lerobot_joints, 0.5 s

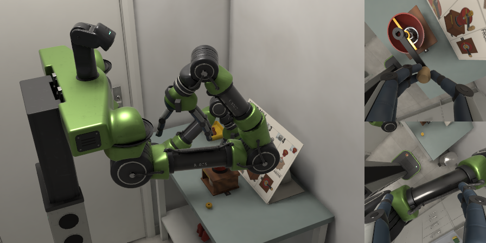R joints 14 81 134 -14 109 9, 245 -233 1384, 5 1 -100, 84 -54 4, 126, tips 0 -75 146, 12 74 147, -12 74 147. L joints -15 24 111 15 -102 164, 565 67 995, -7 3 -100, 78 -63 -7, 15, tips 0 16 144, 12 -15 146, -12 -17 146. Torso joints 589. Base. Camera -143 -1225 2103, 30 79 -54, 92 -38 -4
{"right_j1.pos": 14.0, "right_j2.pos": 80.6, "right_j3.pos": 133.8, "right_j4.pos": -13.9, "right_j5.pos": 109.4, "right_j6.pos": 8.9, "right_grip.pos": 100, "right_thumb_x.pos": 0.0, "right_thumb_y.pos": -74.9, "right_thumb_z.pos": 145.6, "right_index_x.pos": 11.5, "right_index_y.pos": 73.6, "right_index_z.pos": 146.7, "right_middle_x.pos": -11.5, "right_middle_y.pos": 73.6, "right_middle_z.pos": 146.7, "left_j1.pos": -14.6, "left_j2.pos": 24.5, "left_j3.pos": 111.2, "left_j4.pos": 15.2, "left_j5.pos": -102.0, "left_j6.pos": 163.7, "left_grip.pos": 12, "left_thumb_x.pos": 0.0, "left_thumb_y.pos": 16.4, "left_thumb_z.pos": 144.0, "left_index_x.pos": 11.5, "left_index_y.pos": -14.8, "left_index_z.pos": 146.2, "left_middle_x.pos": -11.5, "left_middle_y.pos": -17.0, "left_middle_z.pos": 146.0, "t1.pos": 589.0, "forward.pos": 0.0, "left.pos": 0.0, "turn_left.pos": 0.0}

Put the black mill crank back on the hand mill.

{"right_j1.pos": 14.0, "right_j2.pos": 80.6, "right_j3.pos": 133.8, "right_j4.pos": -13.9, "right_j5.pos": 109.3, "right_j6.pos": 8.9, "right_grip.pos": 100, "right_thumb_x.pos": 0.0, "right_thumb_y.pos": -74.8, "right_thumb_z.pos": 145.6, "right_index_x.pos": 11.5, "right_index_y.pos": 73.6, "right_index_z.pos": 146.8, "right_middle_x.pos": -11.5, "right_middle_y.pos": 73.6, "right_middle_z.pos": 146.8, "left_j1.pos": -15.2, "left_j2.pos": 23.8, "left_j3.pos": 110.3, "left_j4.pos": 13.8, "left_j5.pos": -101.0, "left_j6.pos": 163.2, "left_grip.pos": 1, "left_thumb_x.pos": 0.0, "left_thumb_y.pos": -5.6, "left_thumb_z.pos": 134.0, "left_index_x.pos": 11.5, "left_index_y.pos": 5.2, "left_index_z.pos": 137.2, "left_middle_x.pos": -11.5, "left_middle_y.pos": 3.0, "left_middle_z.pos": 138.0, "t1.pos": 589.0, "forward.pos": 0.0, "left.pos": 0.1, "turn_left.pos": 0.0}
